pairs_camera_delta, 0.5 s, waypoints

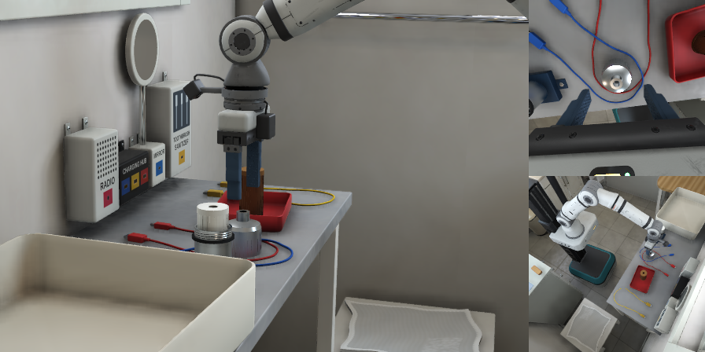R -31 14 1362, -1 97 22, 32 -21 93, 76. Camera 429, 2 -97 -23

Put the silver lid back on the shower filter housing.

position x=-3 y=+88 z=+20 rotation rx=+0.1 ry=+0.0 rz=+0.0
